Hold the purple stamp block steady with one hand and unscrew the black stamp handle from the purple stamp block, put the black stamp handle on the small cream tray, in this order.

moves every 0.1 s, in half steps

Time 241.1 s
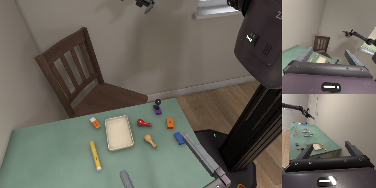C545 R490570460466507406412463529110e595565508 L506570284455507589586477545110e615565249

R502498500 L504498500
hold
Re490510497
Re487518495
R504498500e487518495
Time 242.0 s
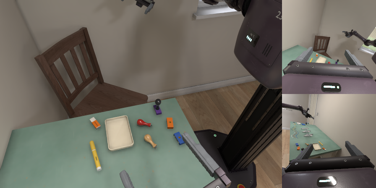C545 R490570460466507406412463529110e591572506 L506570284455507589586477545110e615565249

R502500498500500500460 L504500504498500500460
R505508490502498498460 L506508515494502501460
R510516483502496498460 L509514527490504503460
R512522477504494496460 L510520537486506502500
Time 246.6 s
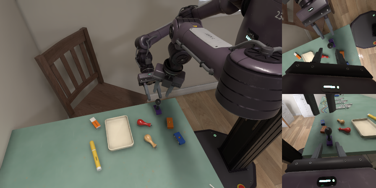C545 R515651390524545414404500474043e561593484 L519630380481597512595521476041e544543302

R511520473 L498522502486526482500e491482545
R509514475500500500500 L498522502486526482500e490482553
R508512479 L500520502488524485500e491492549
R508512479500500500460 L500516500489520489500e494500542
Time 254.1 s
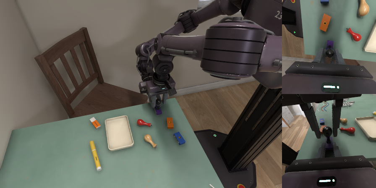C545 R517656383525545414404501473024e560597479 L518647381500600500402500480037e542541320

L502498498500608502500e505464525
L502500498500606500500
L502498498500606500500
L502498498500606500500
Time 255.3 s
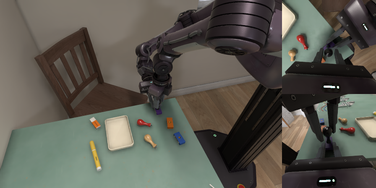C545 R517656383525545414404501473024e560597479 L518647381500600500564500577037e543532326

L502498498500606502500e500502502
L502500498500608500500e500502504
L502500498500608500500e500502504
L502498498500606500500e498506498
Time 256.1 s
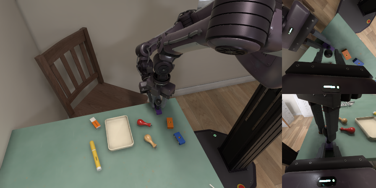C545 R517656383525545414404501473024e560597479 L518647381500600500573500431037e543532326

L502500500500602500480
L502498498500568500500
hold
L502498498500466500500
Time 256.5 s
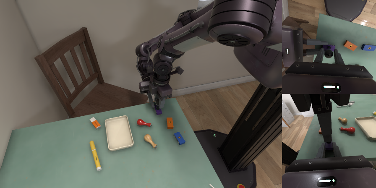C545 R517656383525545414404501473024e560597479 L518647381500600500543500410027e544529328

L500500498500418500500
L500500496500398500500
L502500496500394500500
L502500496500394500500
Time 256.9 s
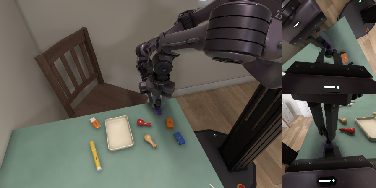C545 R517656383525545414404500472024e560597479 L518647381500600500594500465026e542535323

L504500496500394500500
L504500496500394500500
L504500496500396500500
L504500496500394500500
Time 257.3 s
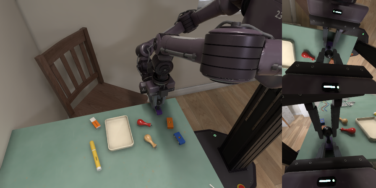C545 R517656383525545414404500472024e560597479 L518647381500600501594500534026e541543319

L506500497500394500500
L506500497500396498500
L506500499500396498500e498524496
Re494500497 L506500499500394498500e500506504
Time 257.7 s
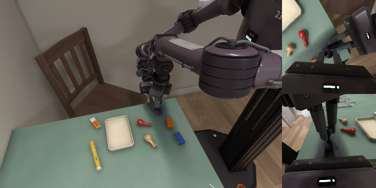C545 R517656383525545414404500472024e560597479 L517647381500600501540500592026e541550316

Re496500498 L506500499500394498500e499498508
R498498502502502500500e498500498 L508500501500396500500e499502506
Re498500498 L508500501500396500500e499500508
L508500501500396498500e500506504
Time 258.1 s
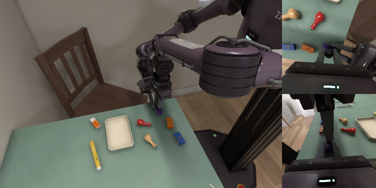C545 R517656383525545414404500472024e560597479 L517647380499600500452499588026e541549316

L506500501500396498500e499502506
L506500503500394498500e499502508
L506500503500394498500e499500508
L508500503500396498500e499498508
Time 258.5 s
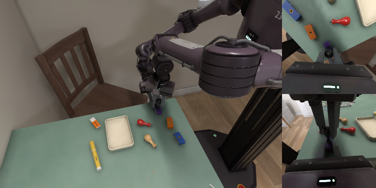C545 R517656383525545414404501472024e560597479 L517647380499600500407499536026e541549316

Re496502496 L506500503502396498500e500504504
Re498502496 L506500503502396498500e500506504
Re496500496 L504500502502394498500e500506504
Re494500495 L504500502500394500500e499500506
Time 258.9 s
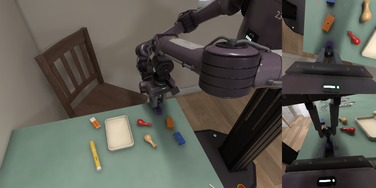C545 R517656384525545414404501472024e560597479 L518647380500600500409500458026e541550316

Re496502496 L504500502500394500500e499502506
L504500502502396500500e500502502
L502500500502400500500
L502498500502422500500e498514498
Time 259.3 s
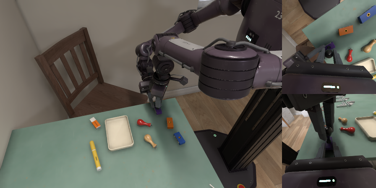C545 R517656383525545414404501473024e560597479 L518647381500600500473500404026e541551316

L502494498502450500500
L502494500502476500500
hold
L502496500
hold
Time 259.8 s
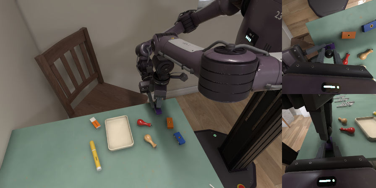C545 R517655383524545414404501473024e560597479 L518647381500600500489500401026e541552316

L502496500502500500511
L502500500
L502502500502508500500
L502500498500546500500
L502500498500586500500
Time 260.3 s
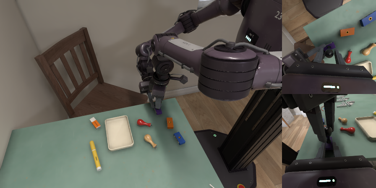C545 R517656383525545414404501473024e560597479 L518647381500600500466500406037e541551316

L502500498500604500500e499468510
L502498498500608500500
L502498498500608500500
L502498498500606500500e502466516
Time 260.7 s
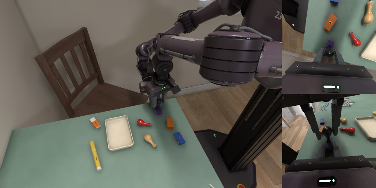C545 R517656383525545414404501473024e560597479 L518647381500600500408500461037e541544319

L502498496500606502500
L502498496500608502500
L504498498500608500500e506464523
L502498500500606500500
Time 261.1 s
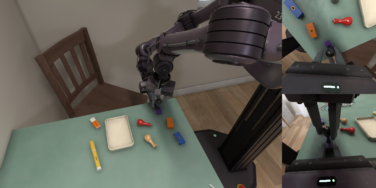C545 R517656383524545414404501473024e560597479 L518647381500600500409500541037e542536323

L502498498500606500500
L502500498500606500500e504484515
L502498498500606500500e501496506
L502498498500606500500e500500502
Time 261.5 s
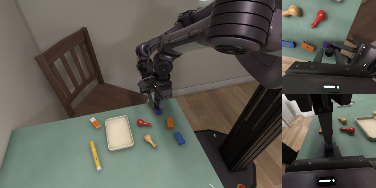C545 R517656383524545414404501473024e560597479 L518647381500600500457500590037e543532326

L502498498502608500500e500500502
L502498498500608500500e498506498
L502498498500608502500e498506500
L502500500500608502500e500502502
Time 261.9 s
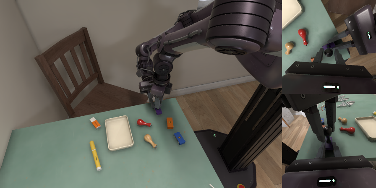C545 R517656383524545414404500473024e560597479 L518647381500600500537500593037e543532325

L502500498500606500500e500502504
L502498498500606500500e500502502
L502498498500608500500e498506498
L502498498500608500500e500502504
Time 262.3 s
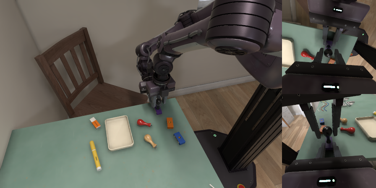C545 R517656383524545414404501473024e560597479 L518647381500600500593500536037e543532325

L502498498500606500500e500500504
L502500498500606500500e500502502
L502500498500608500500e498508498
L502498498500608500500
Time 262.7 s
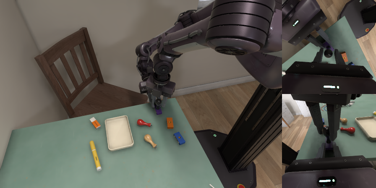C545 R517656383524545414404501473024e560597479 L518647381500600500585500448037e543532326

L502498498500606500500e506482519
L502498500500600500480
L504498500500568500500
L502498498
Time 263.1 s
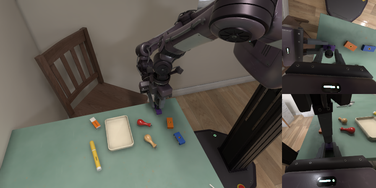C545 R517656383524545414404500473024e560597479 L518647381500600500540500408037e545527330

L502498496500468500500
L502498496500418500500
L502500496500396500500
L502500498500394500500
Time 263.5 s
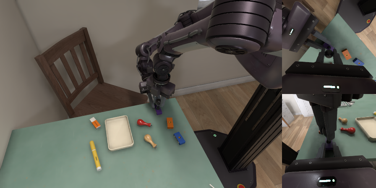C545 R517656383525545414404500472024e560597479 L518647381500600500585500447026e543532326

L502500498500394500500
L502500496500394500500
L504500496500396500500
L504500496500396500500
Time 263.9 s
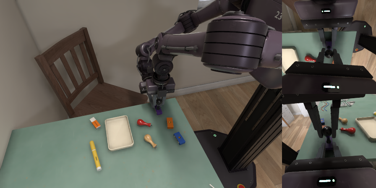C545 R517656383525545414404500472024e560597479 L518647381500600500599500515026e542540321

L504500496500394500500
L504500496500394500500
L506500497500394500500
L506500499500394500500
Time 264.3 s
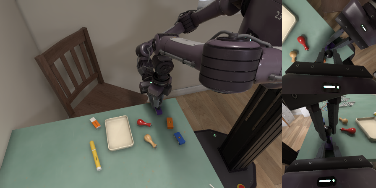C545 R517656383525545414404500472024e560597479 L518647381499600500549500587026e541547317

L506500499500394498500e498514498
L506500499500396498500e498502502
L506500501500396500500e499498506
L506500501500394500500
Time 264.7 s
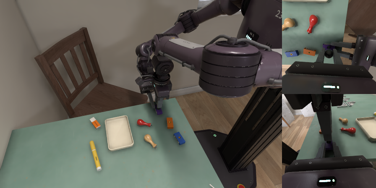C545 R517656383525545414404500472024e560597479 L517647381499600501471499596026e541549316

L506500501500394498500e500504504
L506500499500396498500e499498506
L506500501500396498500e499498506
Re496500496 L506500501500394498500e499496508
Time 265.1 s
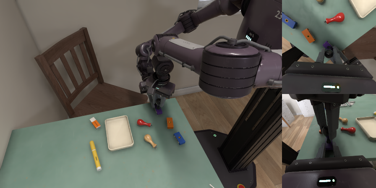C545 R517656383525545414404501472024e560597479 L517647380500600500411499545026e541549316

L506500501500394498500e501502506
L506500501500396500500e500504504
L506500503500396500500e499506506
L504500502500396498500e499500508
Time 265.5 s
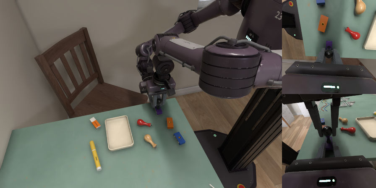C545 R517656383525545414404501472024e560597479 L518647380499600500406499467026e541550316

Re496496498 L504500502502394498500e499500506
Re494496495 L502500500502394500500e500500504
L502500500502394500500
L504500500500400498500
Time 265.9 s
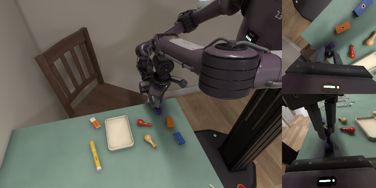C545 R517656383525545414404501473024e560597479 L518647381499600500458500409026e541550316

L502496500500424498500e502518498
L502494498502450500500
L502494498502476500500
hold
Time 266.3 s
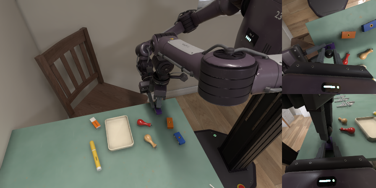C545 R517655383525545414404501473024e560597479 L518647380500600500489500401026e541553315

hold
L502498500500500500511
L502500500500508500500
L502502500502546500500
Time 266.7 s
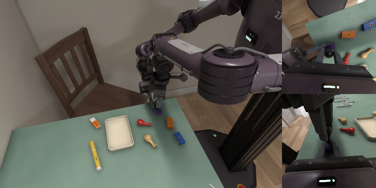C545 R517656383524545414404501473024e560597479 L518647381500600500482500402037e541553316

L502500498502586500500e499474506
L502498496500602500500
R502498498 L504498498500606500500
L504500500500608500500
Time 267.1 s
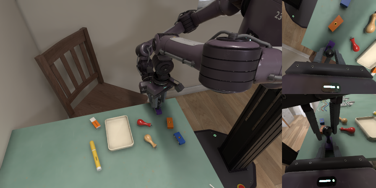C545 R517656383524545414404501473024e560597479 L518647381500600500418500443037e541547317

L502498498500608502500e502464516
L500498498500606502500
L502498498500606500500
L502498498500608500500
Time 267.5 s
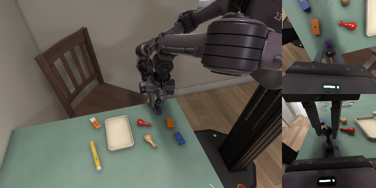C545 R517656383525545414404501473024e560598479 L518647381500600500401500511037e542540320

L502498498500608500500e504468521
L502498498500606500500
L502498498500606500500
L504500498500606500500e504484517
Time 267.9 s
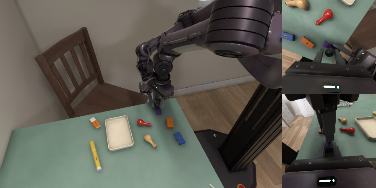C545 R517656383524545414404500473024e560597479 L518647381500600500440500580037e543533325

L502498498500606502500e503490508
L502498498502608500500e501496506
L502498498500608500500e500500502
L502498498500606502500e498506500
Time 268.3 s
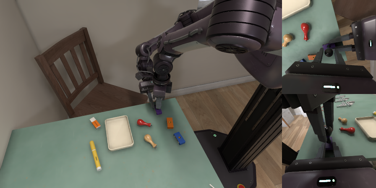C545 R517656383524545414404501473024e560597479 L518647381500600500528500596037e544531326

L502498500500606500500e498508500
L502498498500606500500e500502502
L502500498500608500500e500502502
L502500498500608500500e500502504
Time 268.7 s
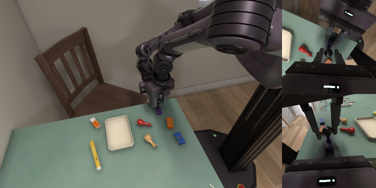C545 R517656383524545414404501473024e560597479 L518647381500600500584500554037e543532326

L502498500500608500500e500502502
L502498498500606500500e500502500
L502498498500606500500e500500500
L502498498500608500500e498506500
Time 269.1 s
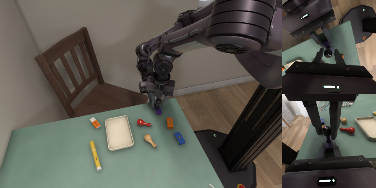C545 R517656383524545414404501473024e560597479 L518647381500600500594500466037e544531326

L502498498500608500500e498506500
L502500498500606500500e501496506
L502500498500600500480
L502498500500568500500
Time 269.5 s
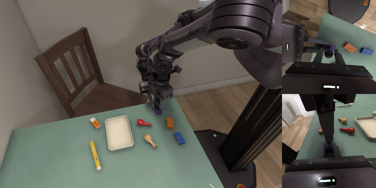C545 R517656383525545414404501473024e560597479 L518647381500600500545500411037e544530327

hold
L502498498500468500500
L502500496502418500500
L502500496500398500500
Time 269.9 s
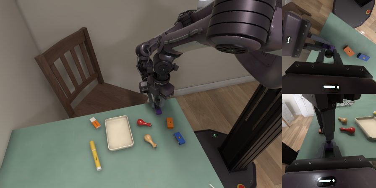C545 R517656383524546414404500473024e560597479 L518647381500600500565500424027e544531326

L502500496500394500500
L502500498500394500500
L504500498500394500500
L504500496500394500500
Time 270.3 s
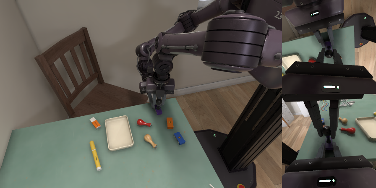C545 R517656383525545414404500472024e560597479 L518647381500600500600500504026e542539321

L504500496500394500500
L504500496500394500500
L504500496500394500500
L506500497500394500500
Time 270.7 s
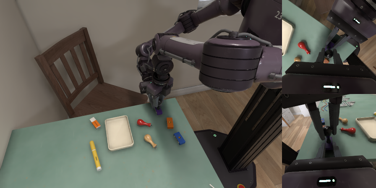C545 R517656383525545414404500472024e560597479 L517647381499600500566500576026e541547317

L506500499500394500500e498518496
L506500499500396498500e500508502
L506500499500396498500e500500504
L506500499500394498500e500504502
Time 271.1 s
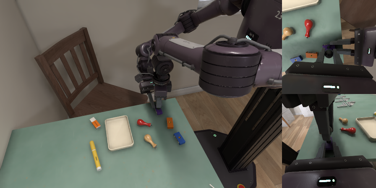C545 R517656383525545414404500472024e560597479 L517647380499600500501500600026e541549316

L508500501500396500500e500502504
L508500501500396500500e501502506
L506500503500396498500e499500508
L506500501500394498500e499496508
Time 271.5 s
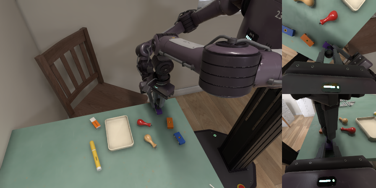C545 R517656383525545414404500472024e560597479 L517647380499600500422499562026e541549316

Re496500498 L506500501500394498500e500502504
L506500501500396498500e500506504
L506500503500396498500e498508504
Re496502496 L506500503502394500500e499498506
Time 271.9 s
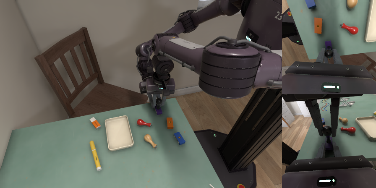C545 R517656383525545414404501472024e560597479 L518647380500600500401499487026e541550316

L504500502502394500500e502498504
Re498500496 L504500502502396498500e499500506
L504500502502396498500e500504502
Re496498498 L502500502502394500500e500504502
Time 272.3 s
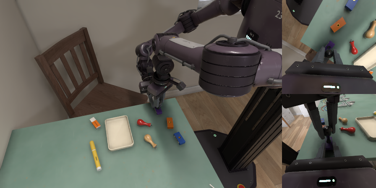C545 R517656383525545414404501472024e560597479 L518647380500600500433500426026e541549316

L502500500502398500500
L502496500502424500500
L502494500502452500500
L502494500502476500500
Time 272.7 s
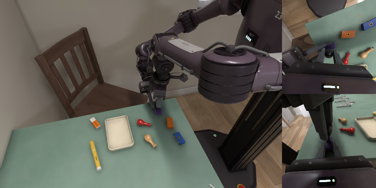C545 R517655383525545414404501473024e560597479 L518646381500600500488500401026e541552316

L502494500502492500500
hold
hold
L502500500502500500511
L502502500502508500500e498496504
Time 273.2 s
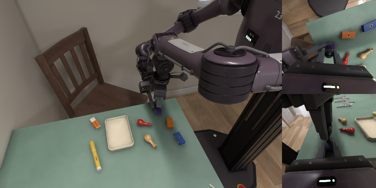C545 R517655383525546414404501473024e560596479 L518646381500600500489500401026e541553315

L504500498500546500500e499484508
L504500498500586500500
L502500498500604500500e499470510
L502498498500608500500
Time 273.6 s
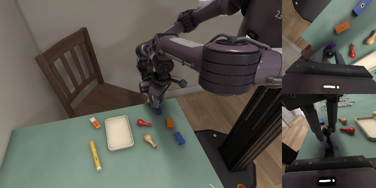C545 R517656383524545414404500473024e560596479 L518647381500600500439500421037e541548317

L502498498500606500500
L502500498500606500500e502468516
L502498498500608500500
L502498498500608500500
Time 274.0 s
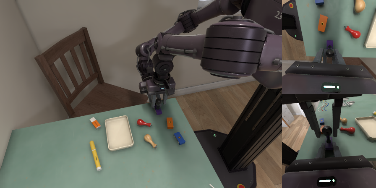C545 R517656383525545414404501473024e560597479 L518647381500600500402500480037e542540320

L502498498500606500500e506464523
L502498498500606500500
L502498498500608502500
L502498498502608500500e505482513
